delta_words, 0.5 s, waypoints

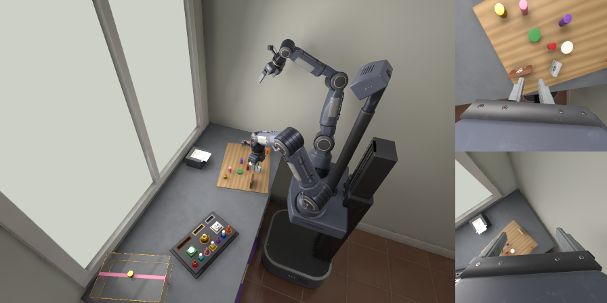R 228 657 1290, -30 88 36, 77 0 64, 105. L 165 1038 947, -2 100 0, 59 1 81, 29. Base. Camera 1169, 0 70 72, 100 0 0

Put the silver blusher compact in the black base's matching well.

R away 1 L right 30 down 42 away 67 tipnear 1 cw 10 tipright 1 B500500500
